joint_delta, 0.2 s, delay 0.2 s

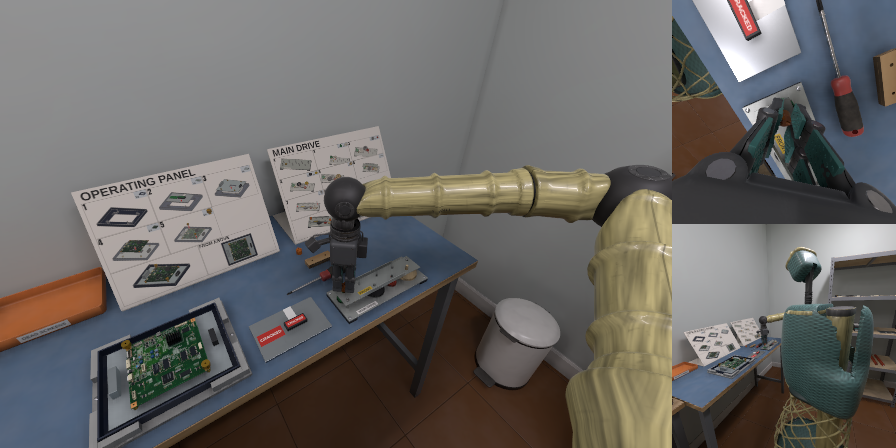R joints 102 57 78 124 94 84 3, 608 -219 72, 0 0 -100, 89 -46 0, 14. Torso joints 593. Base. Head -20 35. Camera 133 -30 608, 77 -27 -58, -33 -94 0

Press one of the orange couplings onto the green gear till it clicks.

R490498491498489488499486 B500500500
